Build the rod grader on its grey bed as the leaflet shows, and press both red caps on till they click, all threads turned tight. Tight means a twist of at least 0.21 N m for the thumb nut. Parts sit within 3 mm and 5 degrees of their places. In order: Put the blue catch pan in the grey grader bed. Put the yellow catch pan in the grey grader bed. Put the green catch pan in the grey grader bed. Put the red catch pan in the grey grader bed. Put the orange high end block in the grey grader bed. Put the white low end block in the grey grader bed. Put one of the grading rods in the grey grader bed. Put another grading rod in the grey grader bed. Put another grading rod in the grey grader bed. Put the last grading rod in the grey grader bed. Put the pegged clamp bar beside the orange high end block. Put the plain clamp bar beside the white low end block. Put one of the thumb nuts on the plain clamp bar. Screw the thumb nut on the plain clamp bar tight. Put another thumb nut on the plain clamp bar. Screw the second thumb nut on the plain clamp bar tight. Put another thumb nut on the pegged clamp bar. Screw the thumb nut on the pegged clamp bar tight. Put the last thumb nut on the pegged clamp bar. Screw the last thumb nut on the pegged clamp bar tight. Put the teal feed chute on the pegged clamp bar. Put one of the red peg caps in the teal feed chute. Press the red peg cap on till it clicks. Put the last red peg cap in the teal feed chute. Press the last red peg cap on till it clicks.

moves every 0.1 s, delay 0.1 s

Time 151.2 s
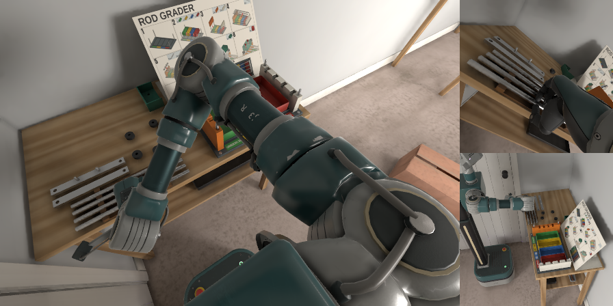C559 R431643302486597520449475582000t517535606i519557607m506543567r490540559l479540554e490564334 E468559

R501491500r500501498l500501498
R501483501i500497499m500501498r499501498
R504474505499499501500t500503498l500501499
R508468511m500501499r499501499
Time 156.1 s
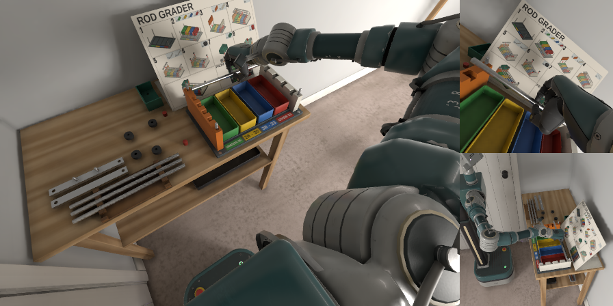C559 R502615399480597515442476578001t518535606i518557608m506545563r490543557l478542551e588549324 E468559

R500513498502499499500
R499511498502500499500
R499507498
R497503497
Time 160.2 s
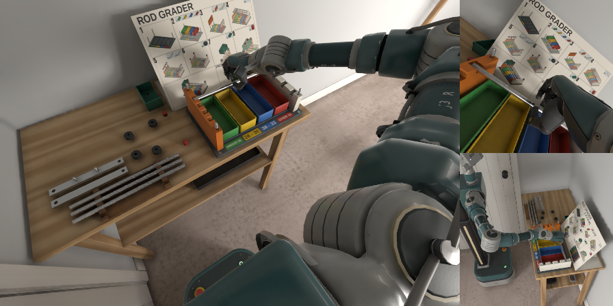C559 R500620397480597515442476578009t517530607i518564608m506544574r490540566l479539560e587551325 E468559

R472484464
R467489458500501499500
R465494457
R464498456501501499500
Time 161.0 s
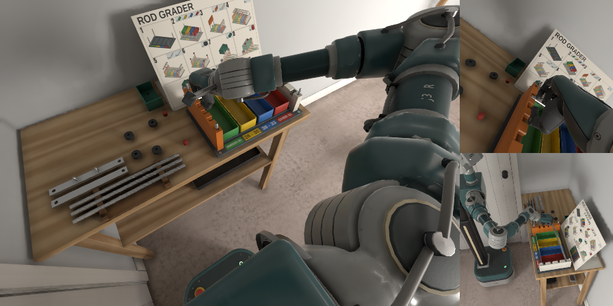C559 R475613366483597517445476580009t517530607i518564608m506544574r490540566l479539560e578551332 E468559

R467513457501501499500
R467514457501501499500
R467515457500501499500
R467515457500501499500
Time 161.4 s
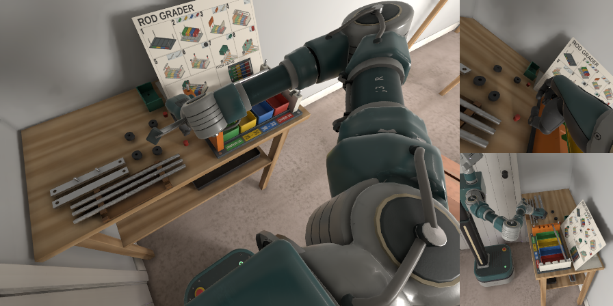C559 R459621345485597519447476581009t517530607i518564608m506544574r490540566l479539560e552556343 E468559

R467515457
R468515458501501499500e440517503
R468516458e440518498
R468517457500501499500e441522492
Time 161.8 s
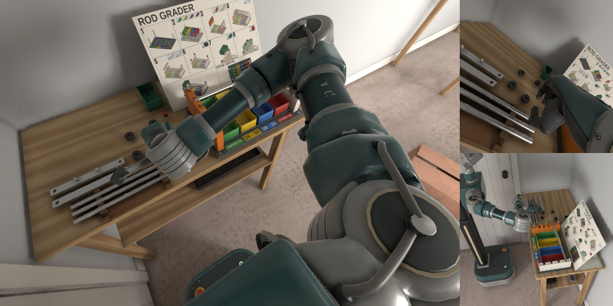C559 R446626329486597519448476582009t517530607i518564608m506544574r490540566l479539560e532561345 E468559

R468517458e440515487
R472517463e442501484
R477517469501501500500e449494484
R486514480e467499487
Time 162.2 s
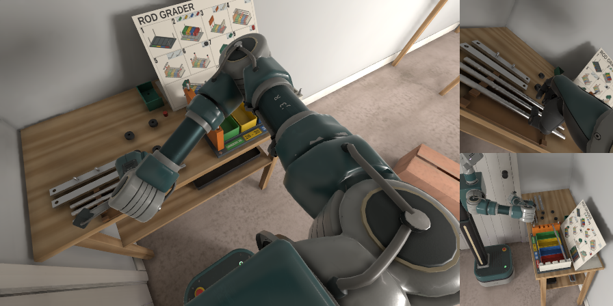C559 R433634312487597519448477582009t517530607i518564608m506544574r490540566l479539560e506567340 E468559

R493511490e486505493
R498506497
hold
hold
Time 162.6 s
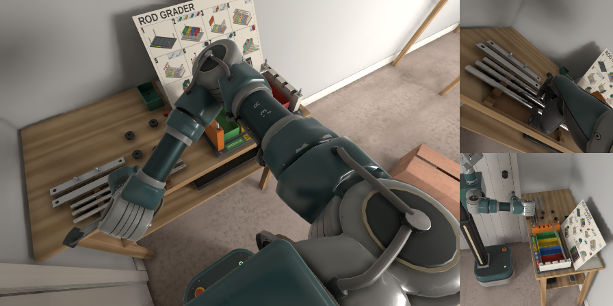C559 R429639307487597520449476583009t517530607i518564608m506544574r490540566l479539560e497567336 E468559

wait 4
R500500499
hold
hold
R500503499500500499500
R500506499
R500509499500499500500
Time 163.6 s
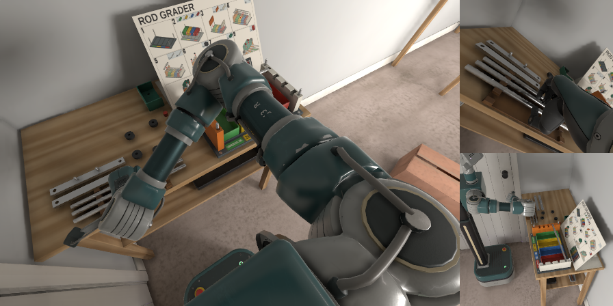C559 R429639307487597519449477583009t517530607i518564608m506544574r490540566l479539560e497568336 E468559

R499512499
R499511499500500500500
R500510498
hold
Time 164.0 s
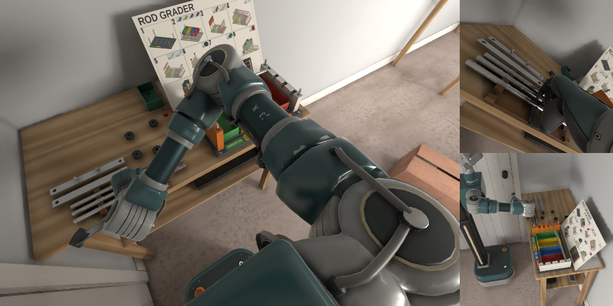C559 R429643307486597520449476582008t517530607i518563606m506544574r490540566l479539560e496570336 E468559

Rt501502500i500499501
Rt501504500i500496500
hold
Rt501504500i500496501
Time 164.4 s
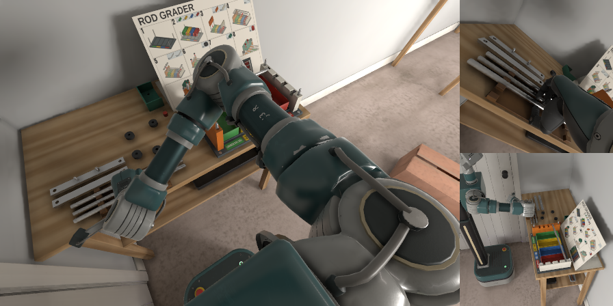C559 R429643307487597518448478582005t517532606i518561607m506544574r490540566l479539560e497570337 E468559

Ri500496501
Rt501504500i500496501
Ri500496501
Rt501501499i500500501m500500499l500500499
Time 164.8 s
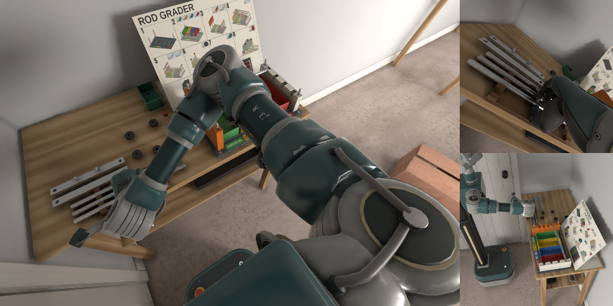C559 R429643307487597519448477582001t517534607i519556607m506544574r490540566l479539560e496570336 E468559

Rt501504497i500498498m500500497r500500498l500500498
Rt501507496i501495497r500500497l500500497
Rm500500497r500500497
Rm500500497r500500497l501500497
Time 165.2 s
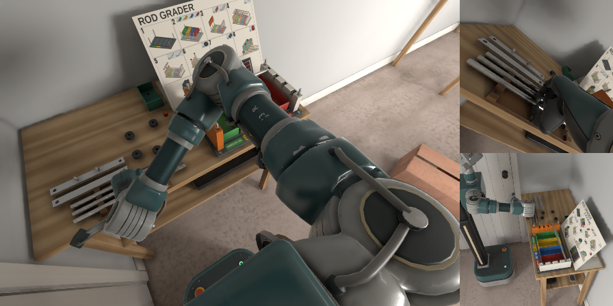C559 R429643307486597520448476582001t517534606i519557606m506544572r490540565l479539558e496570336 E468559

Rm500500497r500500497
Rt501507496m500500497r500500497l501501498
Rm500500497r500500497l500500498
hold
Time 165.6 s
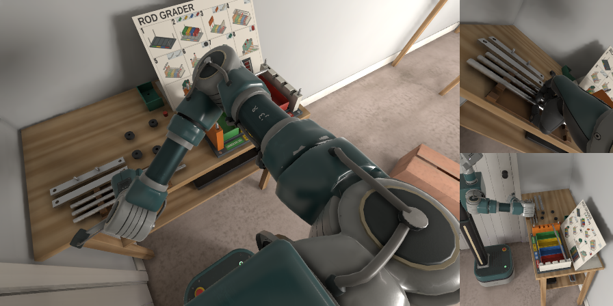C559 R429643307486597520448476582001t517534606i519557606m507544568r490540561l479540555e496570336 E468559

R501503499t501506497i501495499m500500497r500501497l500500498
R501498499i501496500m500500497l500501498
R501491500t501505498
R502482501m500501498r499501499l500501499
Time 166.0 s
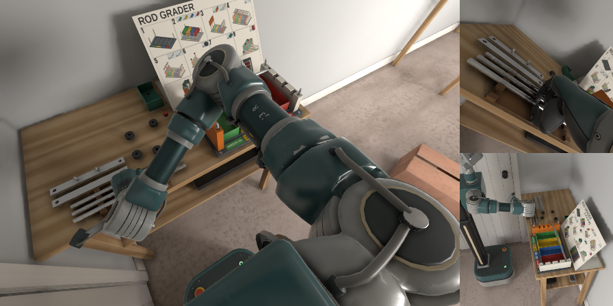C559 R429642307487597519448477582001t517534606i519557607m507544565r491540558l479540552e497569336 E468559

R505473506t500504498r499501499l500501499
R509468511m500501499
R514464518i500497498r500501499
R519462524r500502499
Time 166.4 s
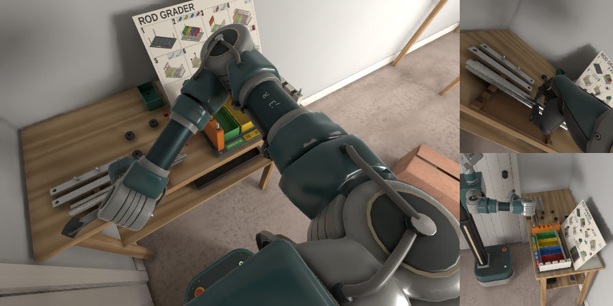C559 R432631311487597519448477582002t517534606i519556608m507545563r490541557l478542551e501562339 E468559

R522463528500500501500
R524465530
R528470532
R530474533499500500500
